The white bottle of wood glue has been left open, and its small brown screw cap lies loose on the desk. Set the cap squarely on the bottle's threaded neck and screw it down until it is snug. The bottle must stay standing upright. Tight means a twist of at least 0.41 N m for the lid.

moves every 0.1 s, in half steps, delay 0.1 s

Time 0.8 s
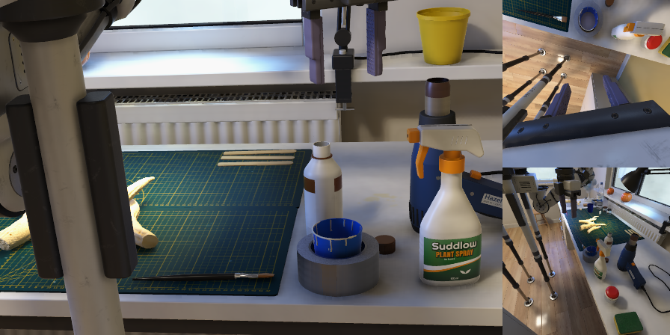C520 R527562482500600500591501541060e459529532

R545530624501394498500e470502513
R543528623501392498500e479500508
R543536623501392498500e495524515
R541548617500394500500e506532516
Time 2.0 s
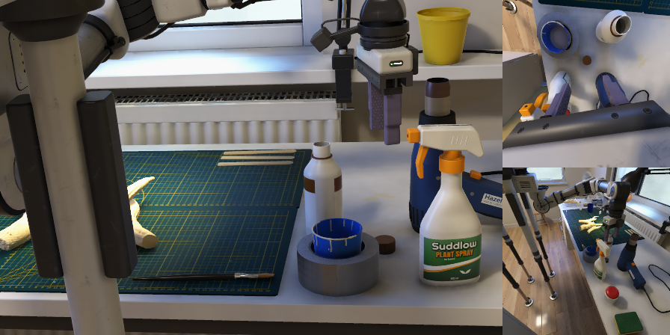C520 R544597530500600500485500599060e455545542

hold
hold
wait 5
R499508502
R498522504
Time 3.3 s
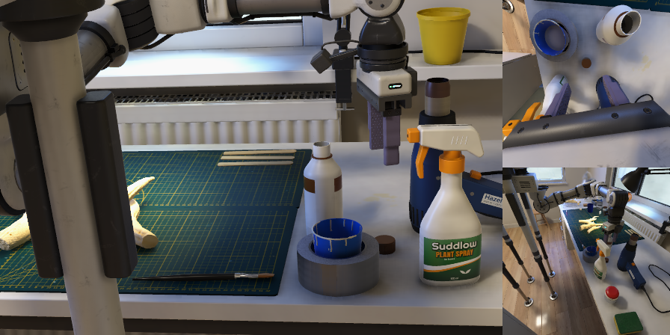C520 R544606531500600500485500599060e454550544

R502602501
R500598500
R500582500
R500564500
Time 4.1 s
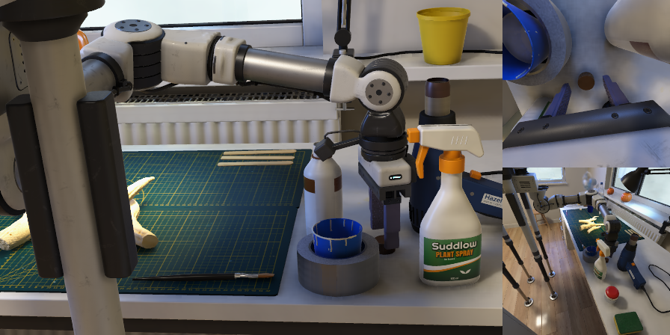C520 R544638531500600500485500599060e456565546

R500512500
hold
hold
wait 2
R500502500500500500460
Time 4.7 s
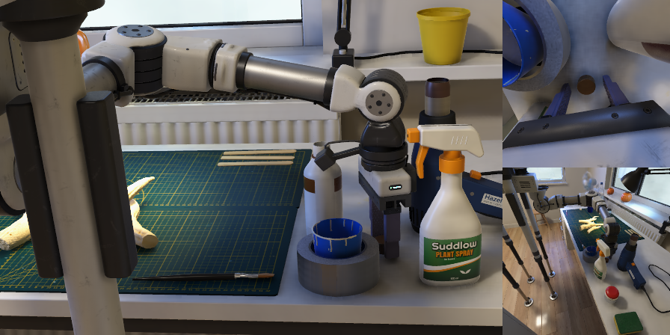C520 R544640531500600500485500599060e456566546

R502502501500500500460
R502502501500500500460
hold
R500500500500500500460
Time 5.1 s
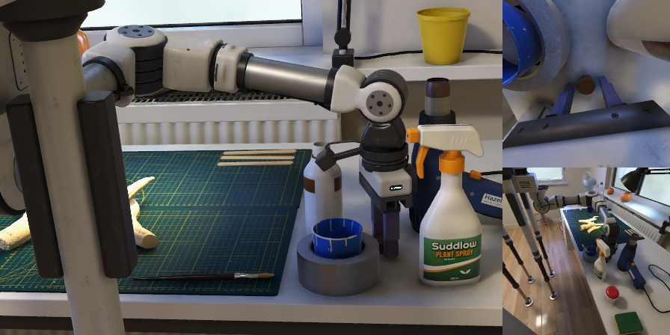C520 R544640531500600500485500599040e456566546

R500500500500500500467
hold
R500498500
R498486499
R498468499
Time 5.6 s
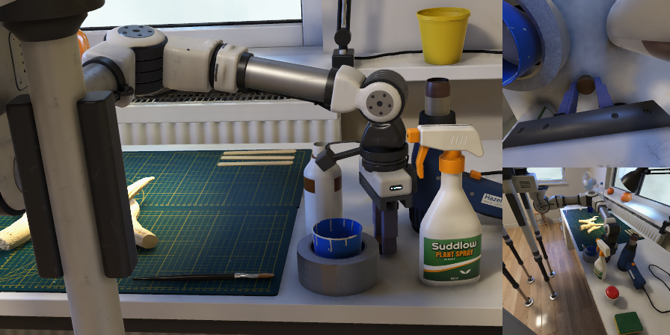C520 R544640531500600500485500599030e456566546

R500438500
R500412500
R500386500
R500374500497492501500
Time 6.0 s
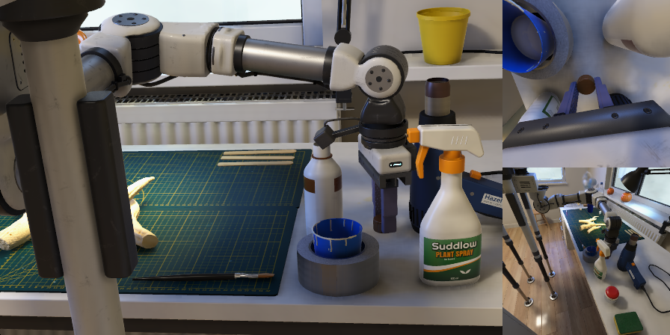C520 R544629531500600501485500599030e455560546

R500382500497454501500
R498402499499414502500
R497416501500388500500
R493422506500382500500e491452485
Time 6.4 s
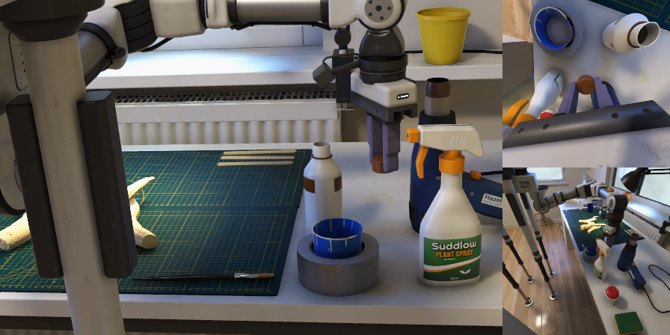C520 R544606531500600500456500590030e454548543

R480428515500380500500e482474496
R467438525499378502500e471482502
R451458535499378502500e454492510
R442476542499378502500e443488509
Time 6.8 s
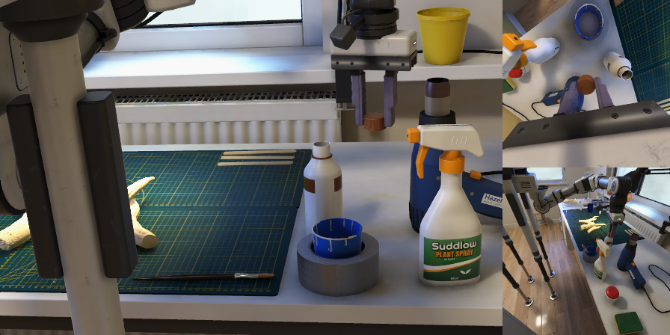C520 R539590534500600500401500517030e448540542

R437490546500380500500e437500513
R438500549500380500500e438502511
R446516542500388500500e443504509
R457530531499398502500e453494503
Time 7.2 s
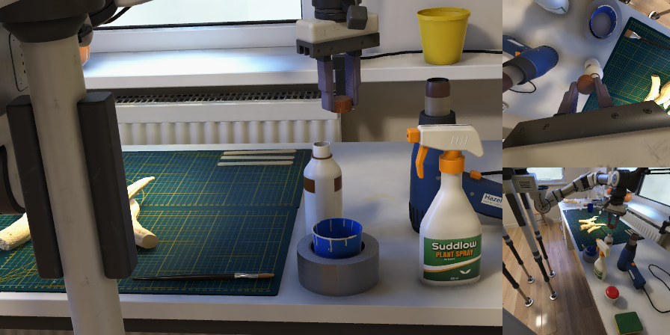C520 R528588542500600500416500446030e438540544

R477532516499426502500
R490524507500452500500
R499512502500478500500
hold
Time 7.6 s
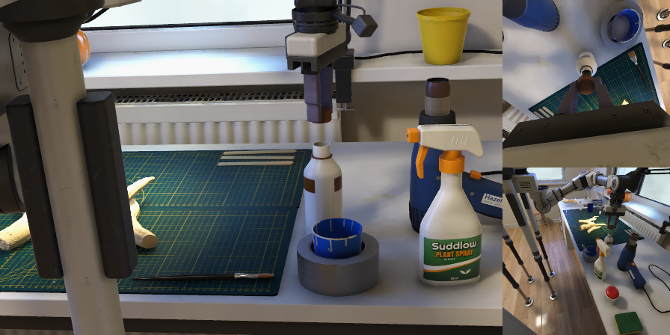C520 R522593547500600500456500410030e432539545

hold
hold
hold
R498518499493500481500
R494534499483500464500
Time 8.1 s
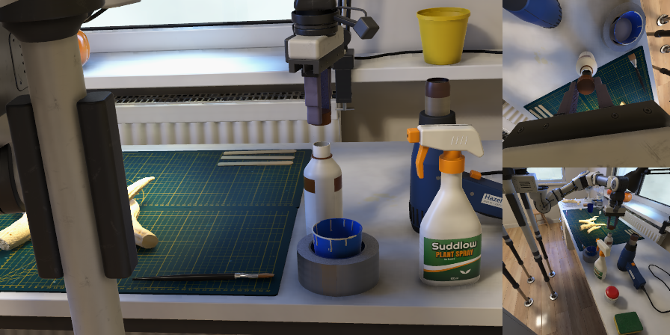C520 R522594547500600500459500409030e430540545

R490538502479500453500
R495526502480500456500
R500518500488500473500
R503514499
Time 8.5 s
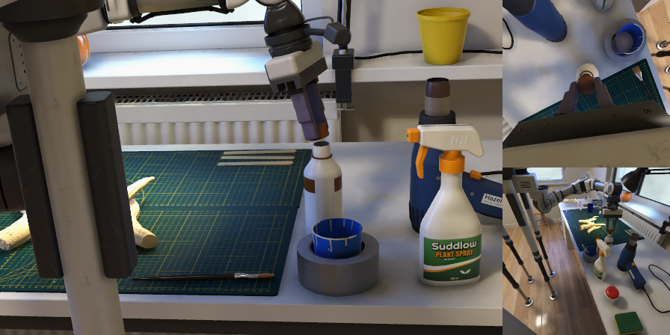C520 R521600547527596488459500409030e416551548

R508510497
R509508495502500505500
R505506498506500516500
R503506499511500525500
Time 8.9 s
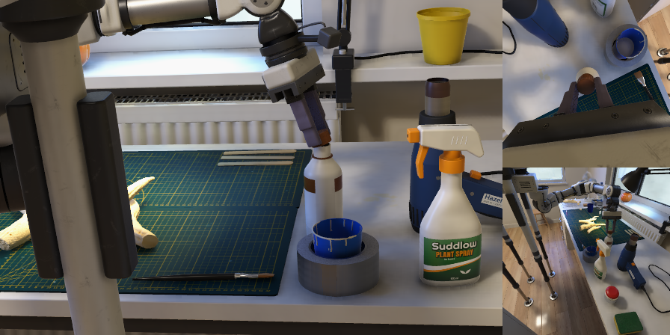C520 R522602546530594487459500409030e415554549

R501506498515500531500
R498506499515500531500
R500504500514500528500
R500504500511500525500
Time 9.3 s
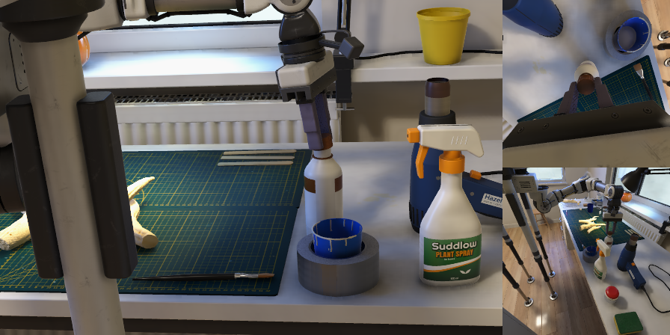C520 R522604546511599495459500409030e425546547

R500508500
R500514500502500505500
hold
R500508500
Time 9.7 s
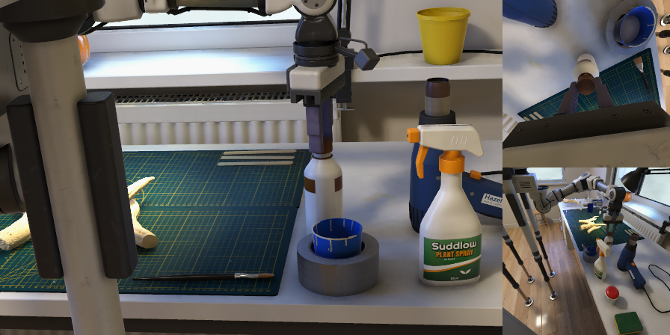C520 R522605546500600500459500409030e432543546

hold
hold
R500512500500512500500
R500518500500528500500
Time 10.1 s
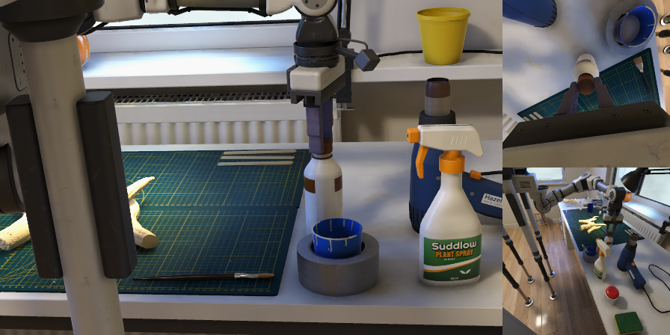C520 R522605546500600500459500409030e432543546

R500520500498556499500e498530510
R499520502498584499500e497536512
R499520502498604499500e497536512
R500522500500612500500e500534511
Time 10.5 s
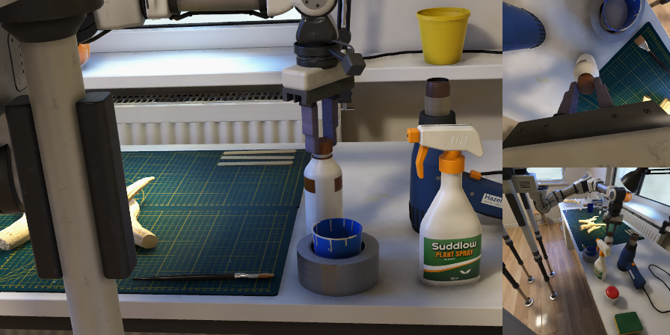C520 R522605547500600500424500435030e432546547

R500522500500614500500e500532509
R500522500498616499500e499532508
R500522500498618499500e499534508
R500524500498618499500e499534508
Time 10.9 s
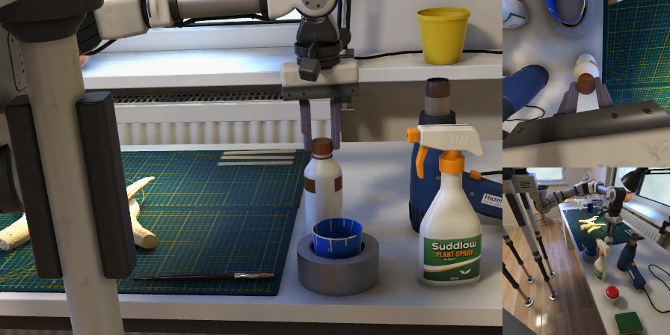C520 R523605547500600500402500519030e433552549

R500524500498616499500e499534508
R500524500498616499500e501532507
R500524500498616499500e499532506
R498524499498618499500
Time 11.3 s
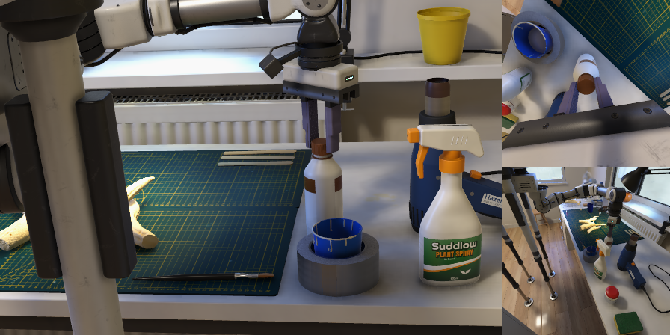C520 R523605546500600500437500578030e433555550

R498526499498618499500
R498526499497616501500
R498526499499616502500
R498526499497616501500
